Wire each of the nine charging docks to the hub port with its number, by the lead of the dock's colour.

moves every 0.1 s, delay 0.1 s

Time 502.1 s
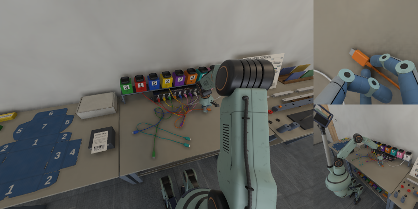C549 R596655376540592500408540500025t500528602i515508646m486508646e557542310

Ri501501502m499502502
Rm498503502
Ri492496500m508497500
Ri480490489m520490489
Ri482491490m519491489
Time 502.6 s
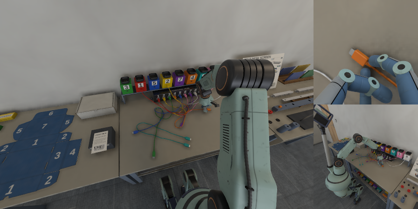C549 R596655376540592500408540500019t500528602i510506646m489506646e557542310

Rm514494492
R500500500i488498494m512499494
Ri488499494
Rm511500495
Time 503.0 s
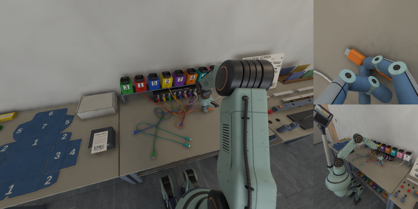C549 R596656375540592500408540500011t500528602i507500644m494501643e557543310

hold
hold
hold
hold
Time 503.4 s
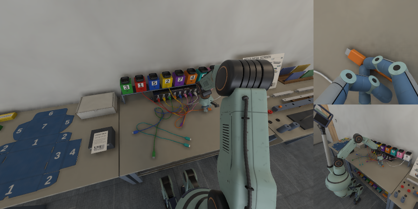C549 R596656375540592500408540500011t500528602i506501644m494501644e557543310

R514494500500499500500
R529488501500498500500
R538487501500497500500
R541490501500497499500
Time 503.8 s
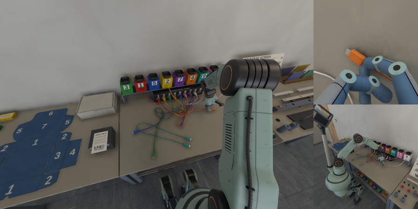C549 R604653376540592501408540498012t500528602i506501644m494501644e560542310

R543492501500496499500
R544493502500496500500
R544494501500496500500
R543495501500496499500
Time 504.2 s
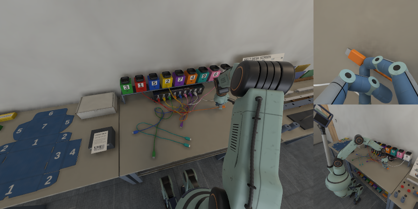C549 R623649376540592503409540493012t500528602i506501644m494501644e568543309

R538496501
R531496501501498499500
R518498501
hold
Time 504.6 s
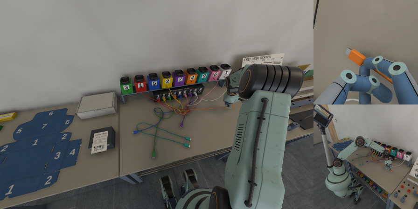C549 R638647376540591505409541489012t500528602i506501644m494501644e576545308

hold
hold
hold
R487491497
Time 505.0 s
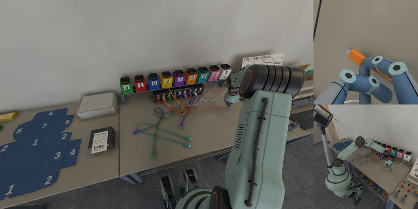C549 R638647376541591505409541489012t500528602i506501644m494501644e577546308

R473482494500502500500
R468478494500513500500
R470479495499526501500
R474482497499535501500
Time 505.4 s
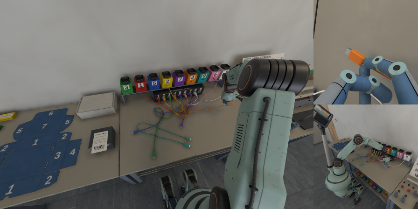C549 R627640374541591500409541501011t500528602i506501644m494501644e571540306

R478485498500539501500
R481487498500541501500
R483488498500541501500
R484489498500541501500
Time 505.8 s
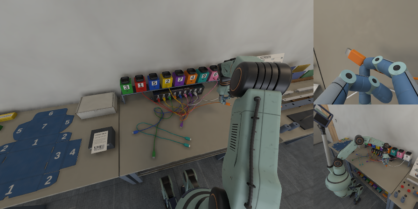C549 R618633372533592478424540551012t500528602i506501644m494501644e569544310

R485490498500542501500
R486491499500541501500
R486491499500542501500
R486491500500542500500
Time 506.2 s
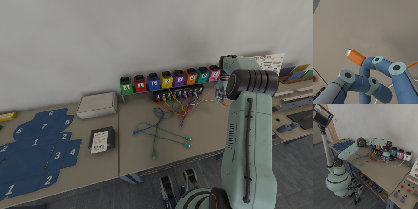C549 R610629372514592464468538586012t500528602i506501644m494501644e572552314

R486491500500541500500
R486492500501541501500
R486492501501541501500
R487492502501541500500
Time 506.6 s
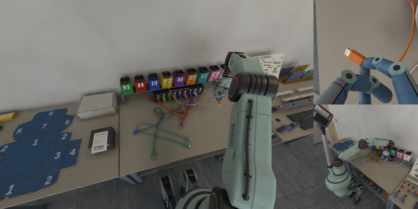C549 R603625372490593464524538589012t500528602i506501644m494501644e576556315

R486492502501541500500
R485492503501542500500
R486493503501542500500
R486494505501542500500
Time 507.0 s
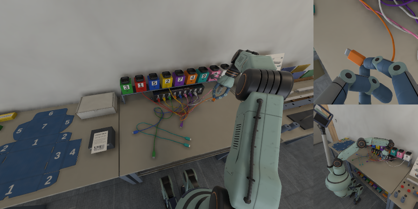C549 R597622373471593477572537559012t500528602i506501644m494501644e578551311

R486494506500541500500
R485494507500541500500
R485495507501541499500
R485495508501542499500
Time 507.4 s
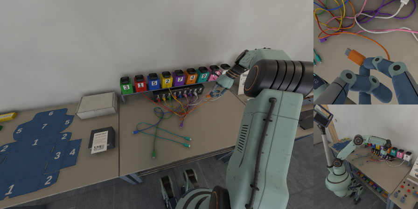C549 R590619377464593499593536506011t500528602i506501644m494501644e575540304

R485496510500541499500
R485497512500542499500
R485498513500541499500
R485499515500541499500
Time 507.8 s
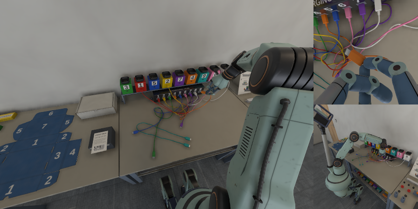C549 R584618382471594520580535451012t500528602i506501644m494501644e568530297

R486500518500541500500
R487502521500541500500
R487505525500538499500
R486507532500527499500
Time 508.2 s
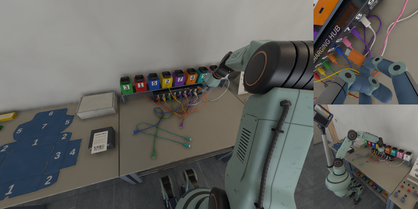C549 R579618391487594532537534414012t500528602i506501644m494501644e561527294

R486509537501515500500
R489510534501507500500
R492509527
R496504515
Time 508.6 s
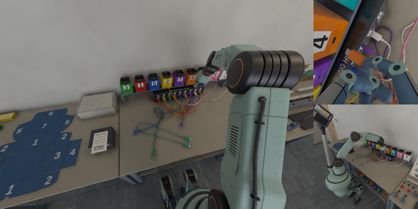C549 R573622405495594534519534408012t500528602i506501644m494501644e558534303

R499501505500500500500
hold
R500500499
R500500500
R499500503
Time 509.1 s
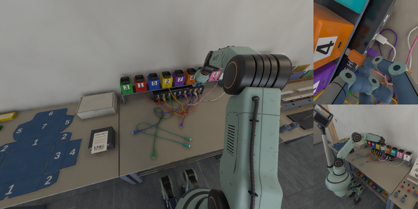C549 R573623408495594534519534408012t500528602i506501644m494501644e558537306

R499500506500501499500
R498501507
R498501507501501499500
R498500505
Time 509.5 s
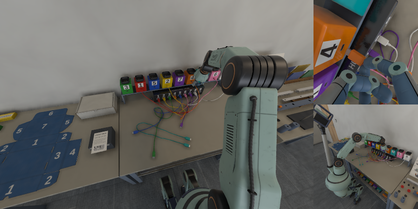C549 R572623410496594534518534408011t500528602i506501644m494501644e558539307

R499500504
R499500504
R499500504
R498499505
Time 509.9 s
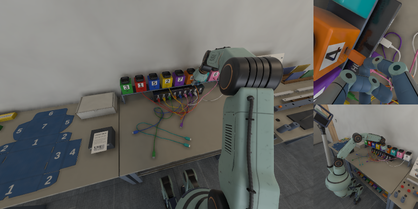C549 R572623412497594535518535408012t500528602i506501644m494501644e558540308

R498499506
R498499507
R499500507
R499499508i488493492m511494493
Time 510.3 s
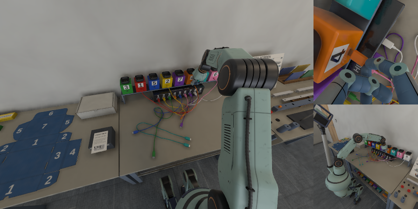C549 R571623414497594534518534408014t500528602i507505645m494505645e558542310

R498499509
R497499510m510491493
R497500510i489489492
R497500511i488490492m511491493
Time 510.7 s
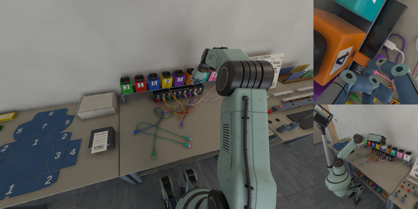C548 R571622415497594534518534408018t500528602i507509646m494509645e558544312

R497500512501500500500
R497501511
hold
hold
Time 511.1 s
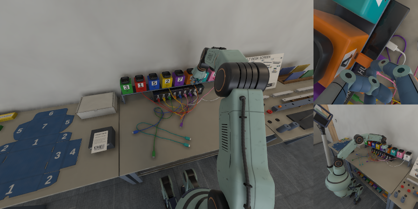C548 R571622417497594533518533407024t500528602i507514647m494515646e558546313

hold
R497501510
R497501511
hold
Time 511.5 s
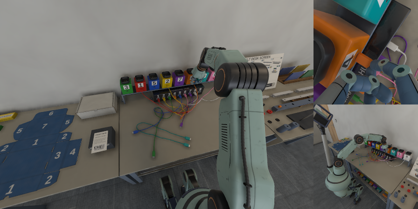C548 R571622418497594533518533407023t500528602i507513646m494514646e558546314

hold
R499503500
R501504494
R501503495
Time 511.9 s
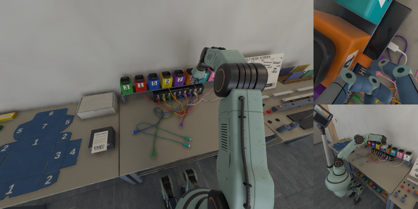C549 R571622417497594533518533408021t500528602i507512646m494512646e558545313

Ri488492492m511493493
R500500501i487496493m511496494
Rm511497494
Ri504502499m495503499
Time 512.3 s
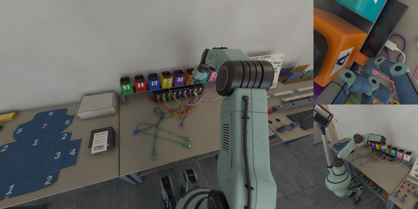C549 R571623415497594534518534408014t500528602i507506645m494506645e558543311

Ri511506499m489506499
Ri511506499m489506499
Ri511505500m490505501
Ri502500502m497500502
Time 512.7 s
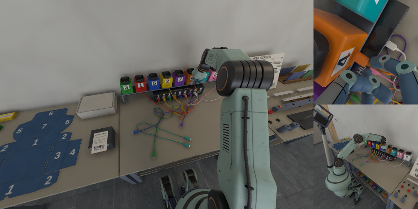C549 R571623415497594535518535408026t500528602i514510644m487511644e558543311

Ri498498502m501497502
hold
Rm502498501
hold
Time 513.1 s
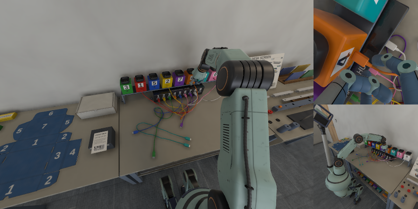C549 R571623415497594535518535408028t500528602i516510646m484510646e558543311

hold
R497486488500497500500
R493475476500491500500
R488481465500480500500
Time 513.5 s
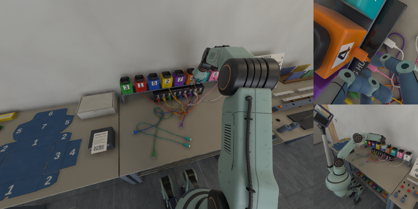C549 R570619412496594535522535409027t500528602i515509646m485509647e558541309

R485497460500470501500
R485504461500464501500
R487505463500462501500i500499501
R487506465500461502500
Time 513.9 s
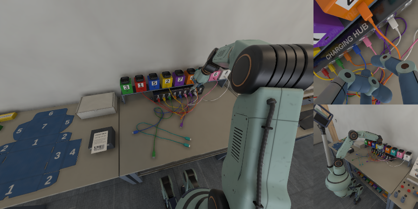C549 R563617393478593529564536432027t500528602i515509646m485509647e557528297

R487506467499460502500
R488505469499460502500
R488505470499460502500
R488506469499459502500
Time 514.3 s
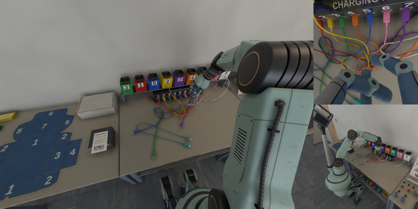C549 R557619381465593514589537473026t500528602i515509647m485509647e558527295

R488507469498460501500
R487508469498460501500
R487510468498460501500
R487513467498460501500
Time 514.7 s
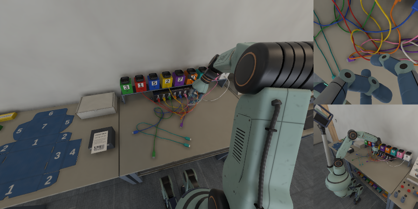C549 R552622366463592490588538527026t500528602i515508647m485509647e557528296

R487516467498462501500
R486521466498466501500
R487524468499471501500
R489525473499482500500
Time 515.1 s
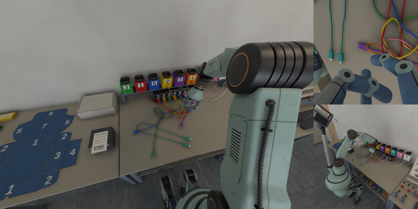C549 R546632350474591469558540571026t500528602i515508647m485509647e552528297

R492524480
R496515490500499500500
hold
R500500500
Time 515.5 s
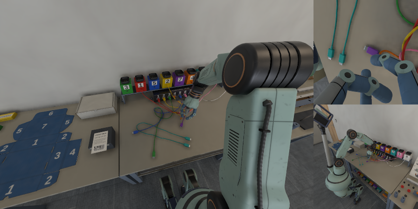C549 R543638344476591467553541574026t500528602i515508647m485509647e550528297

hold
R500501499500499500500
R496506494501495499500
R492513490502490498500
R492518491503489498500
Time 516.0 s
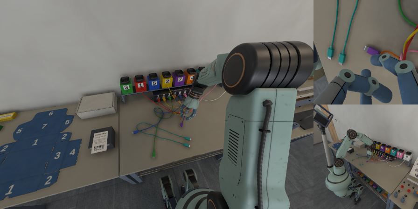C549 R543640343478592467551540576026t500528602i515508647m485509647e550528297

R496522495503489498500
R500523500502493499500
R502522505
R505517510
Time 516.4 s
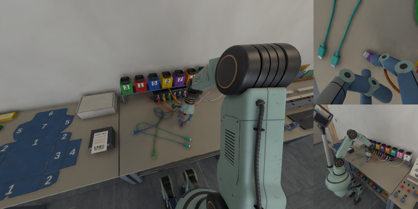C549 R541649341485593468541536584026t500528602i515508647m485509647e547530299

R507511512
R505505509
hold
hold
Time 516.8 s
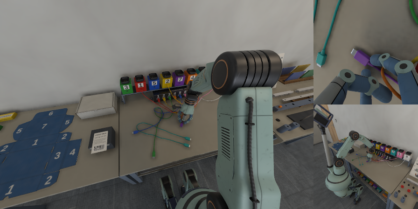C549 R543654345485593468540536584026t500528602i515508647m485509647e548534304

hold
hold
R500501500
R500503500
R501505500
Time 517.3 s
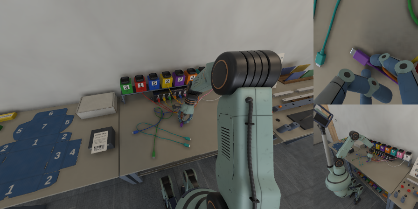C549 R543654345485593468540536584026t500528602i515508647m485509647e549534304

R500505500
R500503500
R500502500i500502500
hold
Ri499504500
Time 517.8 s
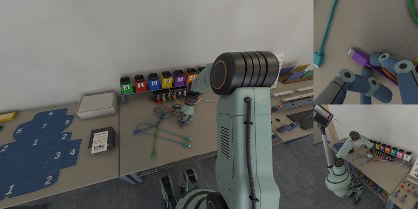C549 R543655345485594468541535584026t500528602i515507646m485508646e549535305

Ri490498499m510495499
R500502500499500501500i480491490m519490491
Ri483491491m516491492
R500500500m512494493
Ri489499494m510499495
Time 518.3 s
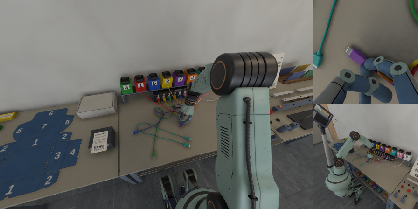C549 R543656345484593467540537584012t500528602i506502643m493501644e549536305

Ri489500495m510501495
hold
hold
Ri490498494
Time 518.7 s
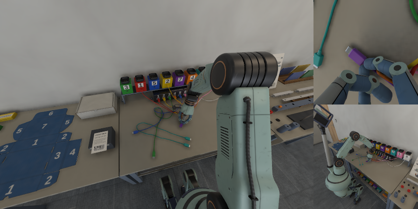C549 R543656345484593467540537584012t500528602i506502644m493501644e549536305

hold
hold
R494496488
R487492475
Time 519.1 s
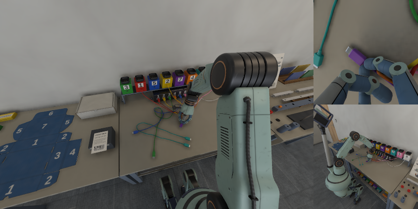C549 R543656345484593467540537584012t500528602i506502643m493501644e549536305

R482491467
R479491463
R477492462499501500500
R477493462
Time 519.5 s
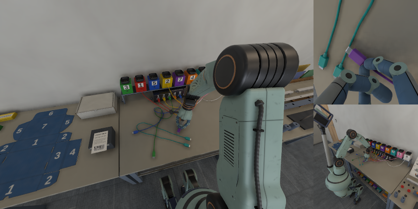C549 R536652332484593468540536584012t500528602i506502643m493501644e545528296

R477494462499501500500
R476495462
R476495463499501501500
R478495464
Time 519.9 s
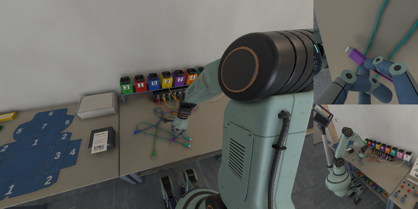C549 R526650315484593467541537583012t500528602i506502643m493501644e542521286

R481495468
R484496474
R491498486
hold
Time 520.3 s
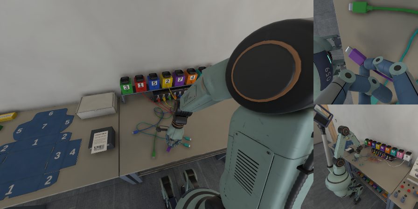C549 R517648302483593467542537583012t500528602i506502643m493501644e540516278

hold
hold
R500500500500501500500
R501498501
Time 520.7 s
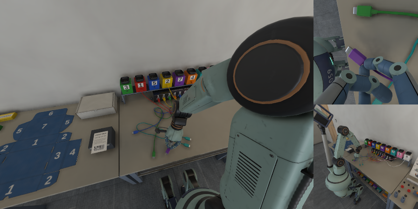C549 R516648301483593467542537583012t500528602i506502643m493501644e540516278

R507487507500502500500
R514475514500506500500
R519469521501515500500
R521469526501525500500
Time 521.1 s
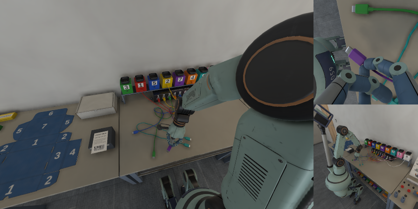C549 R519642304481593468546537581012t500528602i506502643m493501644e542514274

R521472528501531499500
R520475529501533499500
R518478529501535499500
R517481529501536499500
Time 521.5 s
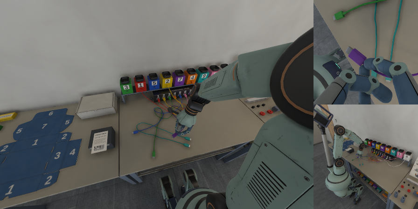C549 R528630316470593480576536555012t500528602i506502643m493501644e546511266

R516484530501536499500
R515486531501537499500
R513488532501537498500
R512490532501537498500
